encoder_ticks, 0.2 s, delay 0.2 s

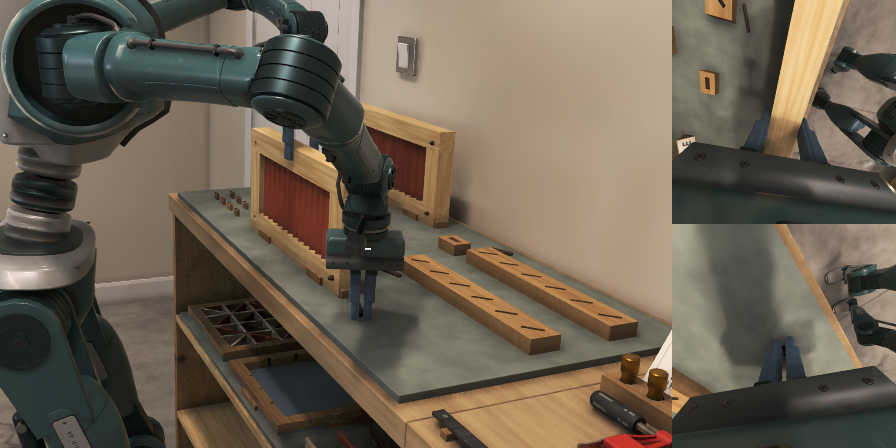R joints 94 43 -123 103 -94 58 161, 434 -206 24, 1 4 -100, -98 19 0, 7. L joints 113 30 -110 113 -74 76 -1, 391 88 204, 0 -1 -100, -98 -21 0, 36. Torso joints 462. Base. Camera 131 -1316 484, 22 94 -27, 98 -22 4
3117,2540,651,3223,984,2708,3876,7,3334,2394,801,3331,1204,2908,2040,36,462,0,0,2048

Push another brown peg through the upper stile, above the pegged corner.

3137,2548,660,3237,998,2728,3867,0,3334,2395,802,3332,1205,2909,2038,0,462,0,0,2048
